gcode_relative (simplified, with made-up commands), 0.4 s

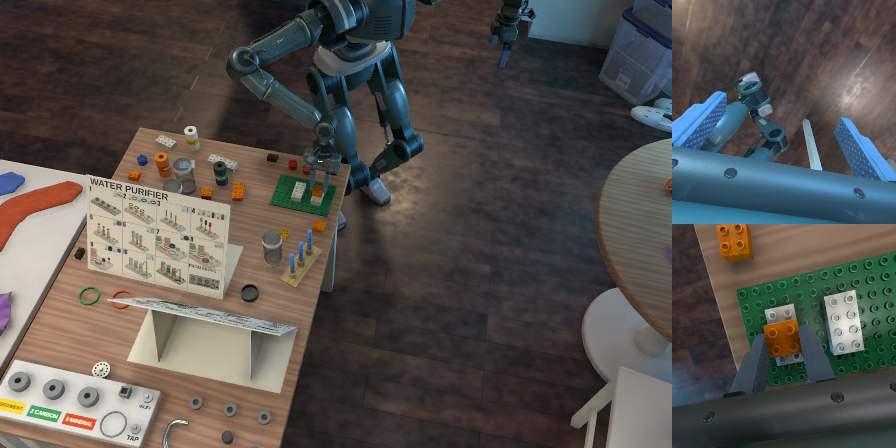R 346 -469 53, 22 -28 -93, -78 -63 1, 31. L 347 277 242, 0 0 -100, 83 -56 0, 110. Base. Camera 1324 -1220 1567, -45 38 -81, 61 79 4

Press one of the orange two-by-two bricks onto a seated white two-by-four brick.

T1 G91 G1 X0.6 Y-0.2 Z-7.9 A0.0 B0.0 C0.0 S0.2
